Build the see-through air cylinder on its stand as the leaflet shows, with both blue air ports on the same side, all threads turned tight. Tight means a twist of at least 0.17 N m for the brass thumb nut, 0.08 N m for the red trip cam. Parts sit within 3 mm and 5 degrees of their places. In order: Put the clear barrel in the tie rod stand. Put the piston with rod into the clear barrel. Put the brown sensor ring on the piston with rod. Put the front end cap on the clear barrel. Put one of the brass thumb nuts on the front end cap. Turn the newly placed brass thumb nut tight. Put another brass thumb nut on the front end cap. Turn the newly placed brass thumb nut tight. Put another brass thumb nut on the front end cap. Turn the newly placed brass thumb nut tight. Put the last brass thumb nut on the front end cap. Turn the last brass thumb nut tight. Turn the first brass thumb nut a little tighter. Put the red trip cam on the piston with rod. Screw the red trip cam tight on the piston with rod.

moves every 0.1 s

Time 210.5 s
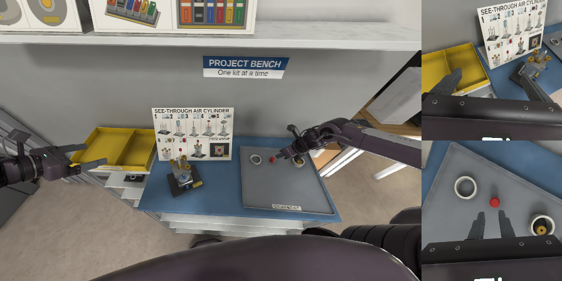C550 R593653351485595528589501545025e625554268 L401601321543557570585500448110e374552196

R551514505487504493500
R551513505487504493500
R549513504487504493500
R544513504488504494500
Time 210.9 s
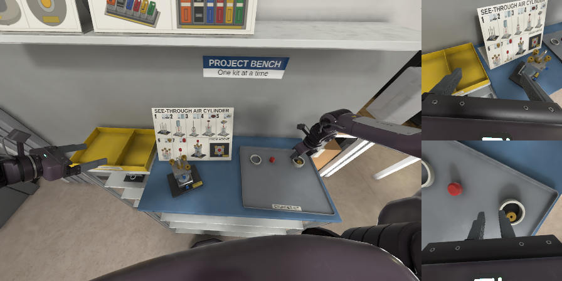C550 R615659353495599509592501539025e619554282 L401601321542558570585500448110e374552196

R532513503492503496500
R519513501495502497500
R510513499
R503512499
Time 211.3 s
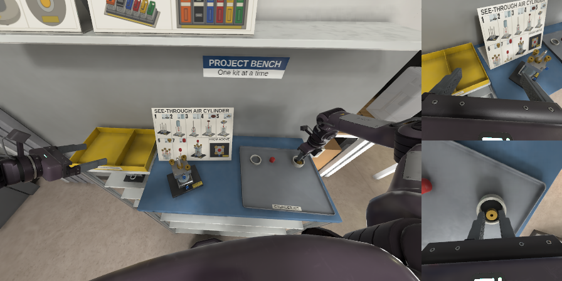C550 R625666354499600500593501536025e612557291 L401601321542558570585500448110e374552195

R501507499
hold
hold
R499499499
hold
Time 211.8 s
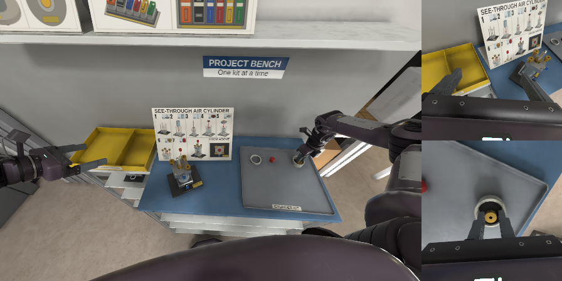C550 R625668354500600500593500536025e612558292 L401601321543557570585500448110e374552196

hold
R499499499
R498499499
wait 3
R500499498
R499500498
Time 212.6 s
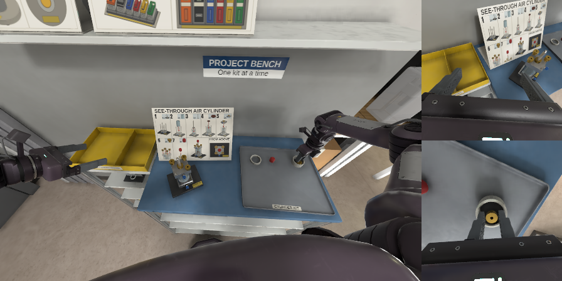C550 R625668354500600500593500536025e612558292 L401601321543558570585500448110e374552196

R499501498
R500501498
R500502499
R500503499
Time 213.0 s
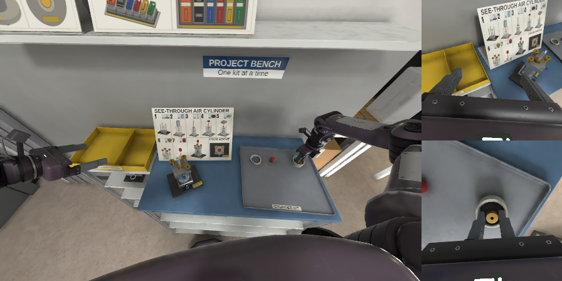C550 R625669354500600500593500536025e612558292 L401601321543557570585500448110e374552196

R500503499
R499503499
R499504499
R500504499
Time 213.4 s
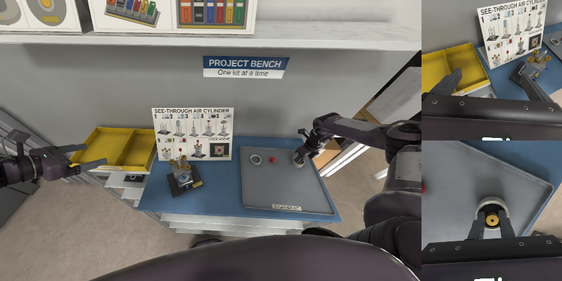C550 R625671354500600500593500536025e611559292 L401601321543557570585500448110e374552196

R500503499
R500502498
R500502498
hold
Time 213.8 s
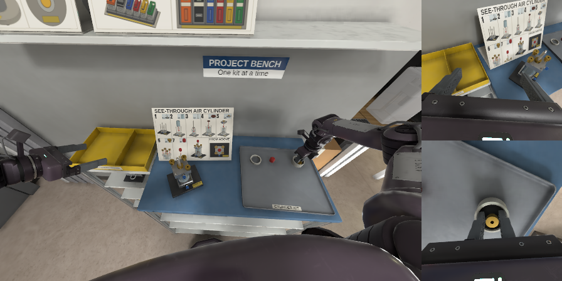C550 R625672354500600500593500536025e611560293 L401601321543557570585500448110e374552196

hold
hold
R500499499500500499475
hold
R499499499500500500500
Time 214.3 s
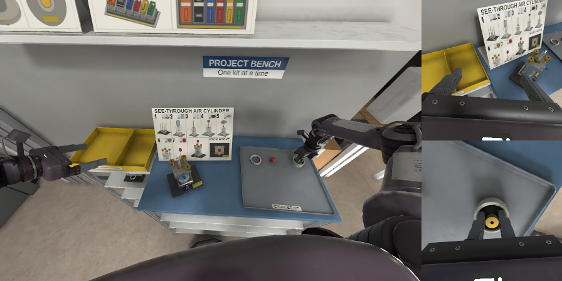C550 R625672354501600500593500536025e610560293 L401601321543557570585500448110e374552196

hold
hold
hold
hold
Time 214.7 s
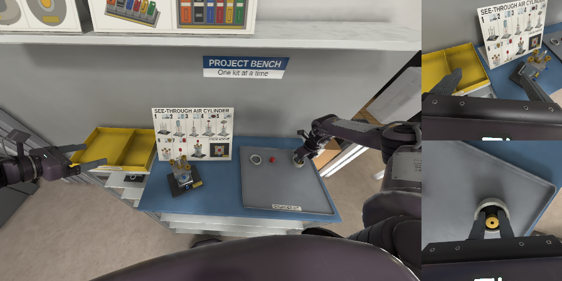C550 R625672354500600500593500536023e610560293 L401601321543557570585500448110e374552196

hold
R500495499
R500490499
R500488499
R500487499
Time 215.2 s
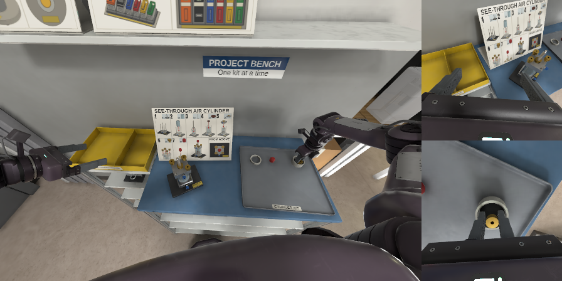C550 R625669354500600500593500536023e611559292 L401601321543558570585500448110e374552196

R500487499
R500486499
R500486498
R500487499
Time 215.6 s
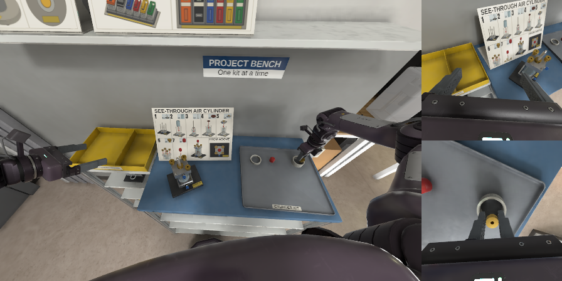C550 R625664354500600500593500536023e613556290 L401601321543557570585500448110e374552196

R500492499
hold
hold
R499490499
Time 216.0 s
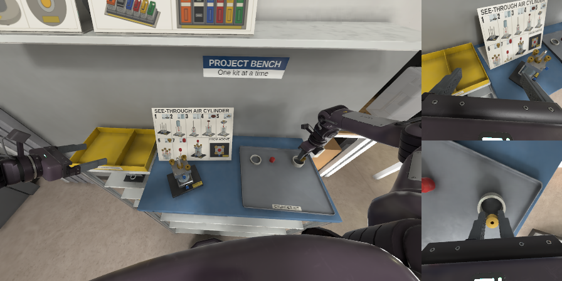C550 R625662354500600500593500536023e613555290 L401601321543557570585500448110e374552196

R496481498500499500500
R488481495500497500500
R478485492500495500500
R466488488500491500500
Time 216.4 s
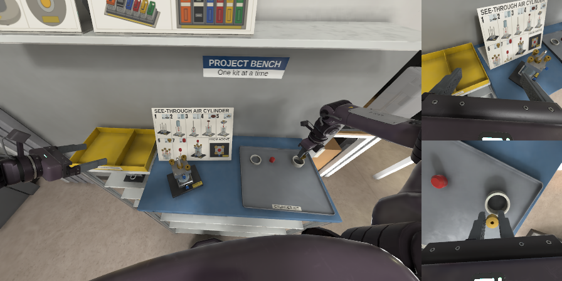C550 R620655353500600500592500540023e616552286 L401601321543557570585500448110e374552196

R456490485499488500500
R452490484499488500500
R451490483500488501500
R450490483500487501500e500494500
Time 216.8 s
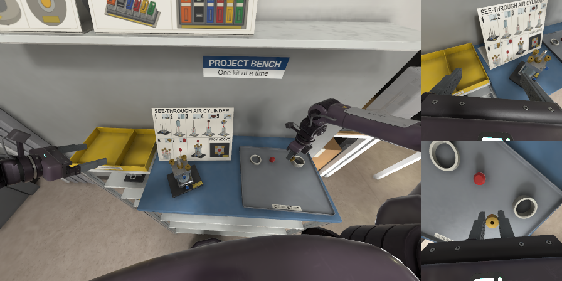C550 R599651347500600500583500556023e619551282 L401601321543557570585500448110e374552196

R450490483500487500500
R450490484500487500500
R451490483499487500500
R451490483499487500500
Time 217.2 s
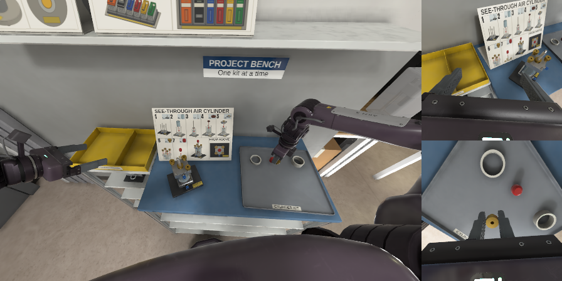C550 R577647340501600500570499571023e617549285 L401601321543557570585500448110e374552196

R450490483500487501500
R451490484500487501500e482492521
R451490483500487500500
R451490484500487500500
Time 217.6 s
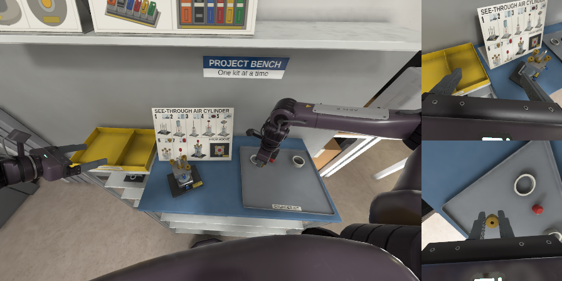C550 R555642333501600500554499584023e610546293 L401601321543557570585500448110e374552196

R451490483499487500500
R451490483499487500500
R451490484500487501500e465492525
R451490484500487501500e462482523
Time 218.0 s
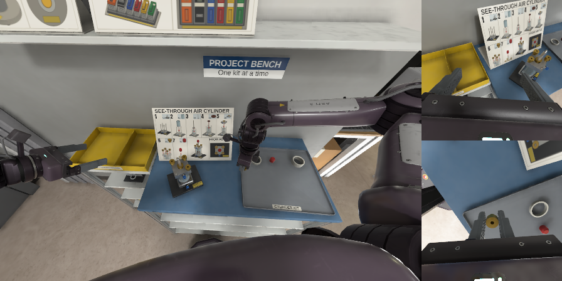C550 R533638327501600500536500593023e598544304 L401601321543557570585500448110e374552196

R452490484500487501500e458483521
R452490483500487500500e458489519
R452490483500487500500e455494517
R451490485500487500500e451487513
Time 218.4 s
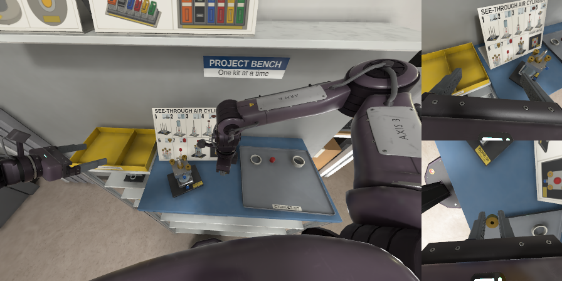C550 R511634320501600500517500599023e579538313 L401601321543557570585500448110e374552196

R451491486500487501500e448484508
R451492490500487501500e449489505
R450494493500486501500
R449496498500486500500
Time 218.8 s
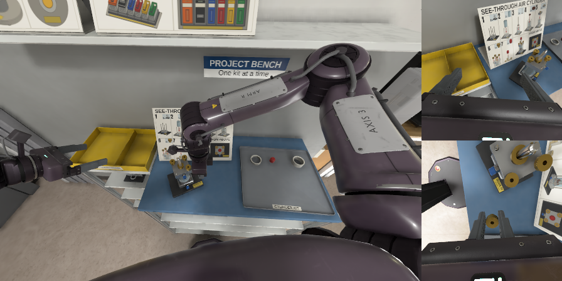C550 R489631316500600500496500600023e557533316 L401601321543557570585500448110e375552196

R450499502500487500500
R452500505500488501500
R456500507501489501500
R467500506501491501500
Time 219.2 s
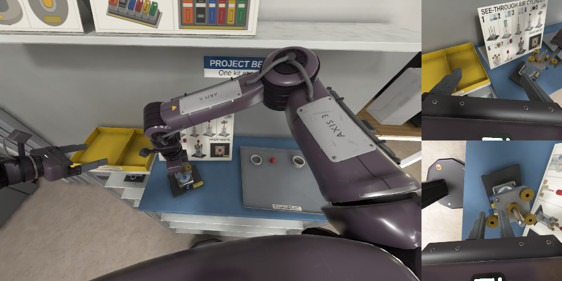C550 R467631318501600500477500597023e536534314 L402601321543557570585500448110e375552196

R480500503500494501500
R492500501
R499499500
R502499500501500500500
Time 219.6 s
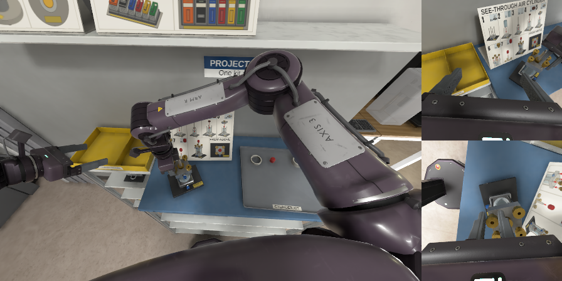C550 R461632320500600500472500596023e530535312 L402601321543557570585500448110e375552196

hold
hold
R502503499
R503506499
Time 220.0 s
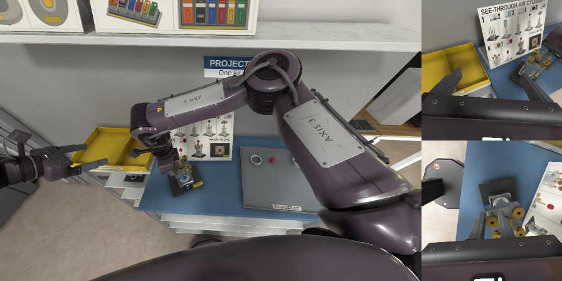C550 R461632320501600500472500596023e530535312 L402601321543557570585500448110e375552196

R503507499
R503506499
R502505499
R501504499
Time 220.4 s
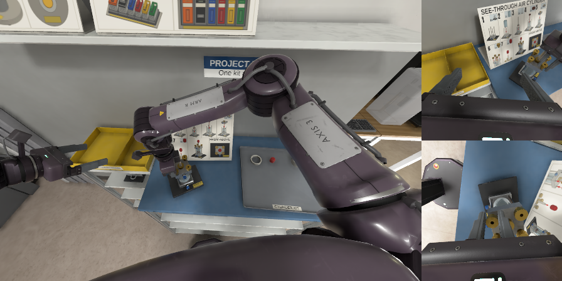C550 R462635319500600500472500596023e530537312 L402601321543557570585500448110e375552196

R501502499
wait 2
R501501499500500500510
R501501499500500500508
hold
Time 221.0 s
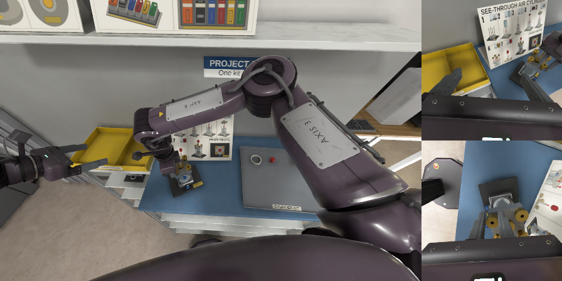C550 R462636320501600500472500596023e529537313 L401601321543557570585500448110e375552196

hold
hold
hold
R503499499
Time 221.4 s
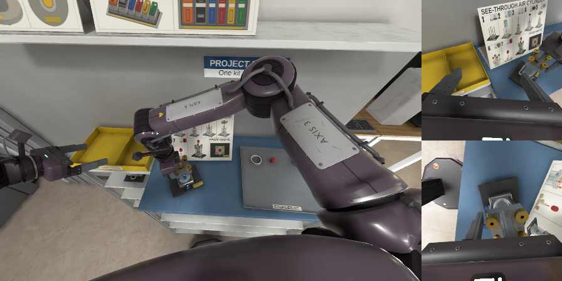C550 R462636319501600500472500596031e530537312 L402601321543557570585500448110e375552196

R507497500
R510496502
R507497502500500501500
hold
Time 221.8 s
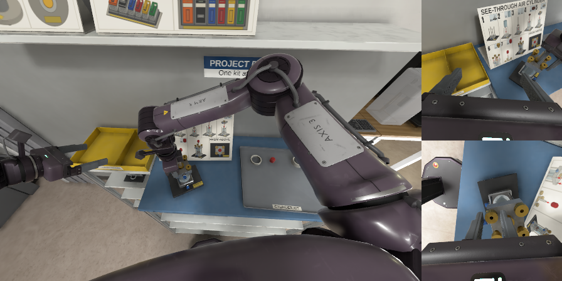C550 R464635320500600500472500596031e532536313 L402601321543557570585500448110e375552196

hold
hold
hold
hold
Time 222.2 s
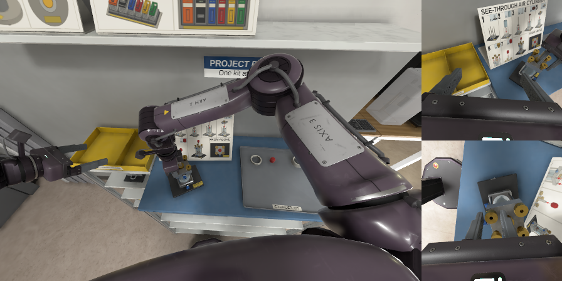C550 R464635320500600500472500596031e532536313 L402601321543557570585500448110e375552196

R503499499
R504500499
hold
hold
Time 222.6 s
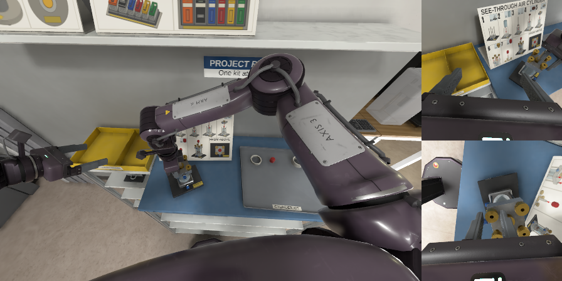C550 R464636320500600500472500596031e533536313 L402601321543557570585500448110e375552196

hold
R501499499
R500498499500496500500
R500498499500480500500
R501499499500464500500
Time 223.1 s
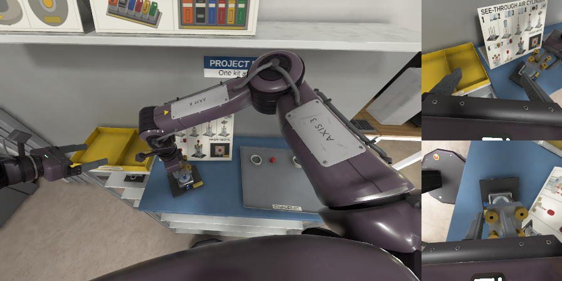C550 R464635320500600500453500588031e532535313 L402601321543557570585500448110e375552196

R502500499500456500500
R502499499500455500470
R502499499500455500500
R501499499500458500500
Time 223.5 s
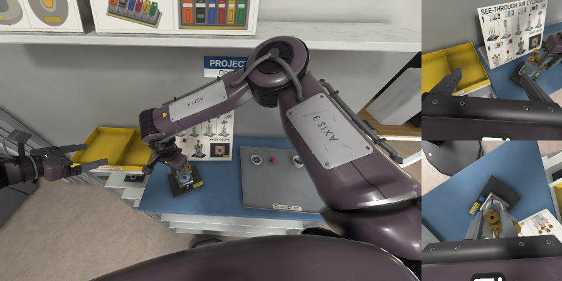C550 R464635320500600500408500538030e530529311 L402601321543557570585500448110e375552196

R501499500500474500500
R502499499500491500500
hold
hold
hold
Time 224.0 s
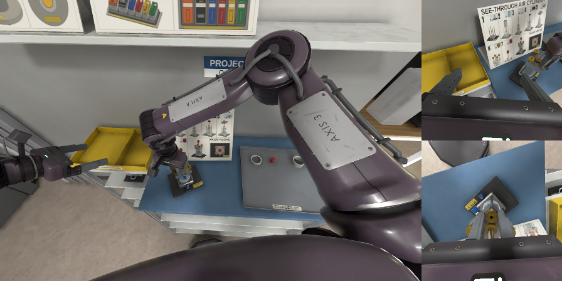C550 R464635320500600500403500524023e529527309 L402601321543557570585500448110e375552196

hold
R502499499500523500500
R501499499500546500500
R501499499500554500500
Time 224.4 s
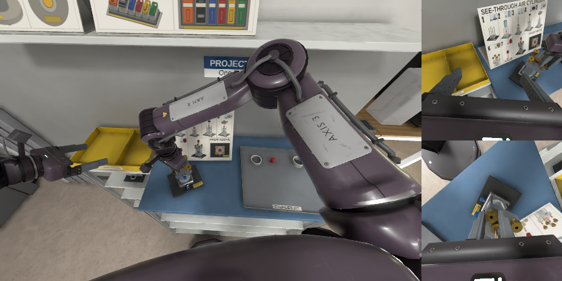C550 R464635320500600500423500564023e530530311 L402601321543557570585500448110e375552196

R501499499500555500500
R501499499500555500500
R501499499500554501500e502514504
R501499499500554501500
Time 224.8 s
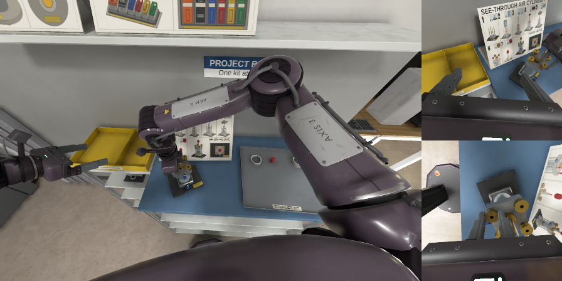C550 R464635320500600500495500600023e533537314 L402601321543557570585500448110e375552196

R501500499501555500500e500510502
R501500500501555500500e500505501
R501500500501555500500e497500499
R501500500501555500500e497501499
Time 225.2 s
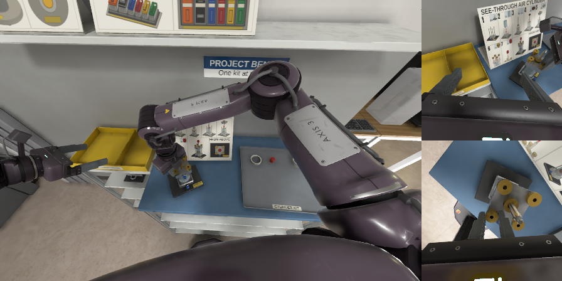C550 R464635320500600500571500570023e533540314 L401601321543557570585500448110e375552196

R501500500501554500500e499502500
R501500500501555500500e498499499
R501500500501555500500e497500499
R501500500501554500500e497500499
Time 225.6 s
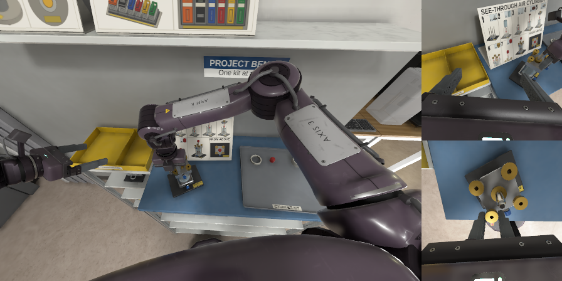C550 R464635320500600500600500494023e533540315 L401601321543557570585500448110e375552196

R502500500501555500500e497500499
R502500500501555500500e497500499
R502500500500555500500e497500499
R502500500500555500500e499502500
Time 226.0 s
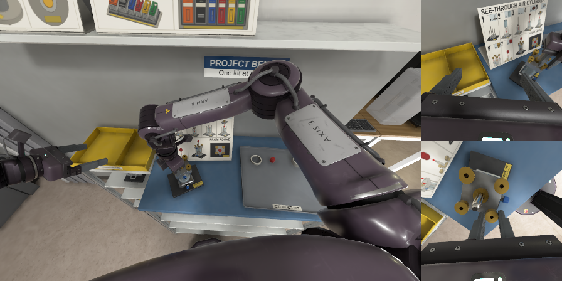C550 R464635320500600500562500422023e534539315 L402601321543557570585500448110e375552196

R502500500501554500500e497501499
R502500500500554500500e496501499
R502500500500555500500e496501499
R502500500501555500500e497500499
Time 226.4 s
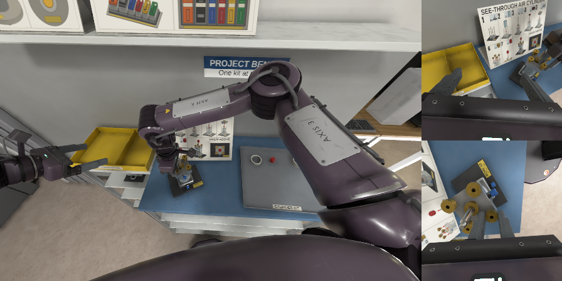C550 R464635320500600500484500401023e534540315 L402601321543557570585500448110e375552196

R502500500501555500500e499502500
R502500499500555500500e500506501
R502500499500551500510e499502500
R502500499500531500507
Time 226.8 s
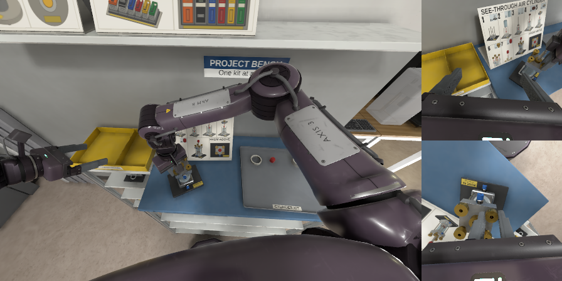C550 R464635320500600500420500440023e534541315 L402601321543557570585500448110e375552196

R502500499500511500500
hold
R501499499500496500500
R501499499500476500500
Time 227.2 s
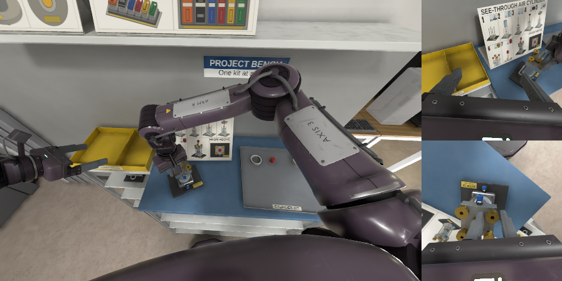C550 R464636320500600500422500438030e534541315 L402601321543557570585500448110e375552196

R501499499500456500500e493487495
R501499498500447500500
R501499498500445500500
R502499499500445500500e492484493
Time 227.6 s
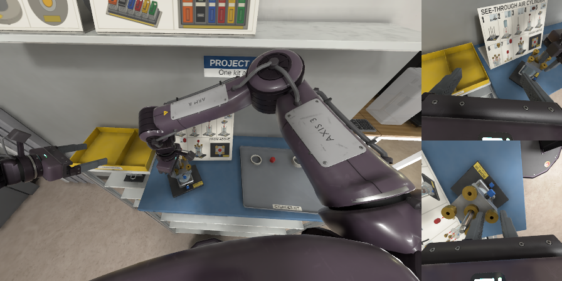C550 R464635320500600500490500400030e532535313 L402601321543557570585500448110e375552196

R502499500500446500500
R501499499500445500500
R501499499500445500500e491483490
R502499499500446500500
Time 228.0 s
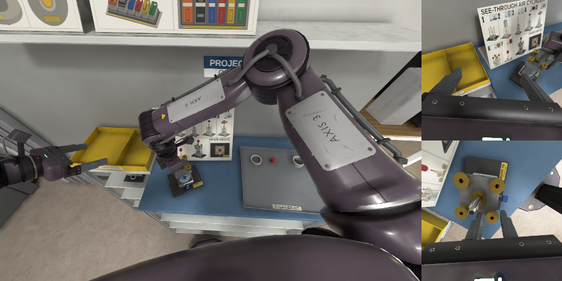C550 R464636320501600500568500426030e528527309 L402601321543557570585500448110e375552196

R502499499500446500500e495493495
R501499499499445500500e499501500
R501499499499445500500e499502500
R501500499500446500500e498500499
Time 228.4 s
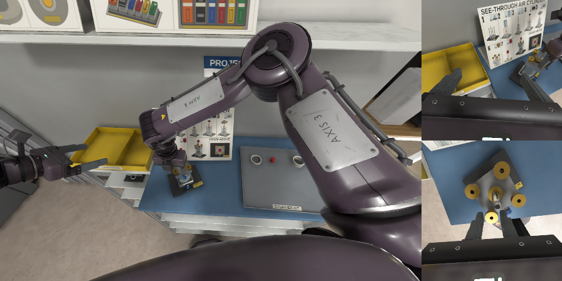C550 R464635320501600500600499501030e528525308 L402601321543557570585500448110e375552196

R501500499500446500500e497500499
R501499499500445500500e498501500
R502499499500445500500e499502500
R502499499500446500500e499500499
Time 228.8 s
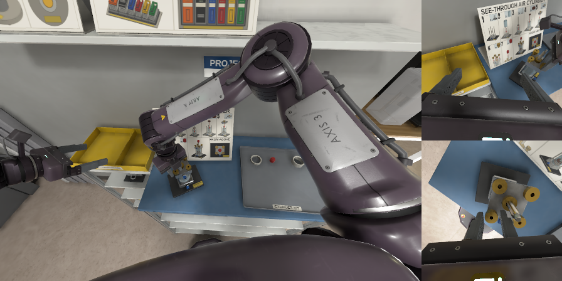C550 R464635320501600500567499575030e527525308 L402601321543557570585500448110e375552196

R501499499499445500500e498500499
R501499499499445500500e498501500
R501500499500446500500e499503501
R502500499500446500500e500503501
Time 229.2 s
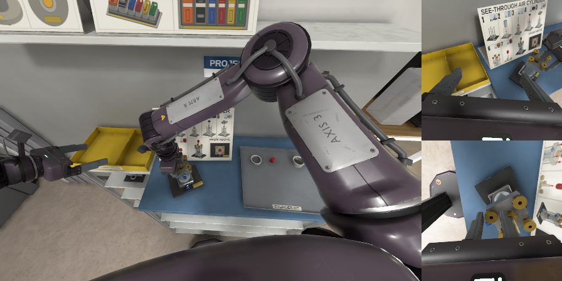C550 R464636320501600500490500599030e527525308 L402601321543557570585500448110e375552196

R502499499500445500500e499501500
R501499499499445500500e498500499
R501499499499445500470e498501499
R501499499500445500500
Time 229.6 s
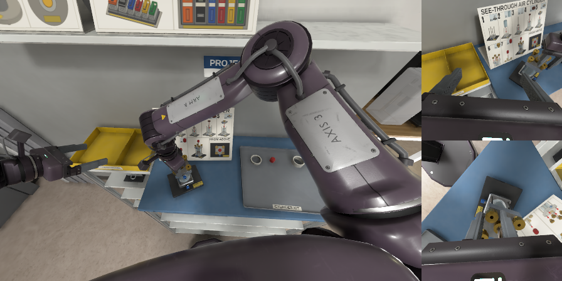C550 R464635320500600500419500559030e527524308 L402601321543557570585500448110e375552196

R501499499500449500500
R502499499500469500500
R502500499500490500500
hold
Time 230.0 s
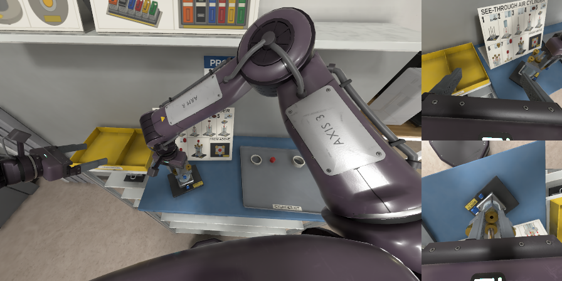C550 R464635320500600500403500524023e526521305 L402601321543557570585500448110e375552196

R502500499500500500500
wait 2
R502500499500523500500
R502500499500547500500
R501500499500555500500
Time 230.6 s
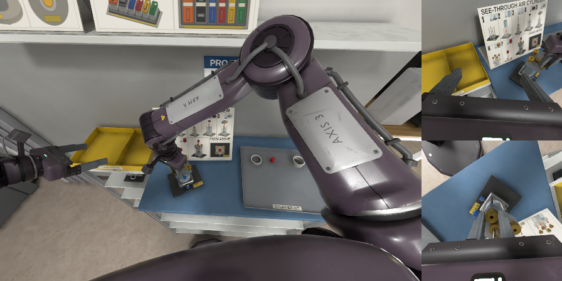C550 R464635320501600500417500555023e527524307 L402601321543557570585500448110e375552196

R501500499500555501500
R501500499500555501500
R501500499500554500500
R501500499501554500500
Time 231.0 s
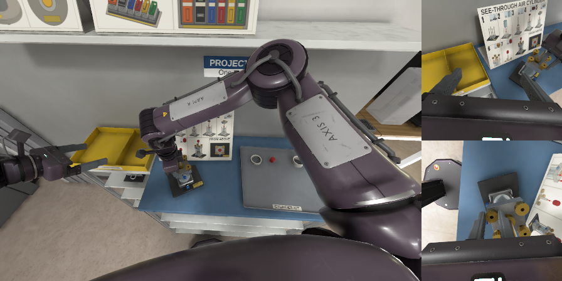C550 R464635320500600500485501599023e531531311 L402601321543557570585500448110e375552196

R501500500501555500500
R501500500500555500500
R501500500501555501500
R501500500501555500500e500509502
